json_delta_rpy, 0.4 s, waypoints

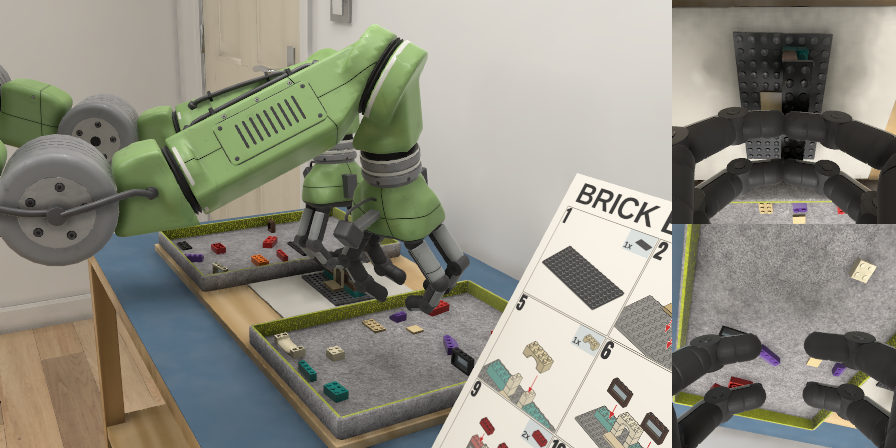R 523 -231 100, 22 11 -97, -43 90 0, 24, tips 18 -20 130, 18 20 130, -18 20 131, -18 -20 131. L 560 -4 49, 1 -14 -99, 100 -1 1, 0, tips 18 6 127, 18 -6 128, -18 -6 130, -18 6 130. Base. Camera 113 -865 425, 43 85 -31, 89 -45 1

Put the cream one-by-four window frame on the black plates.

{"right": {"position": {"x": 0.7, "y": 0.3, "z": 0.4}, "thumb": {"thumb_x": 0.0, "thumb_y": 0.1, "thumb_z": 0.0}, "index": {"index_x": 0.0, "index_y": -0.4, "index_z": -0.1}, "middle": {"middle_x": 0.0, "middle_y": -0.7, "middle_z": -0.4}, "ring": {"ring_x": 0.0, "ring_y": 0.7, "ring_z": -0.2}}, "left": {"position": {"x": 1.8, "y": 0.7, "z": 25.3}, "rotation": {"roll": -0.6, "pitch": 0.4, "yaw": 0.0}, "grip": 0.17, "thumb": {"thumb_x": 0.0, "thumb_y": 14.1, "thumb_z": 3.5}, "index": {"index_x": 0.0, "index_y": -13.3, "index_z": 2.0}, "middle": {"middle_x": 0.0, "middle_y": -13.6, "middle_z": -0.2}, "ring": {"ring_x": 0.0, "ring_y": 13.6, "ring_z": -0.2}}, "base": {"forward": 0.2, "left": -0.1, "turn_left": 0.0}}
